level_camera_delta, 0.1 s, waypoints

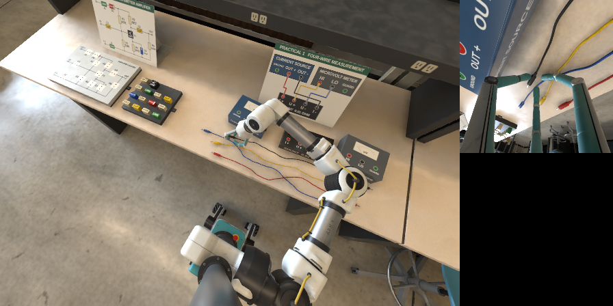R 13 833 403, -33 93 19, -41 4 -91, 27, tips 0 -20 199, 15 10 199, -18 10 200. Base. Camera 849, 0 93 36, 100 0 0

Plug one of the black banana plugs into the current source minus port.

R500505500499500500514t500501500i517513504m500500500 B500500500
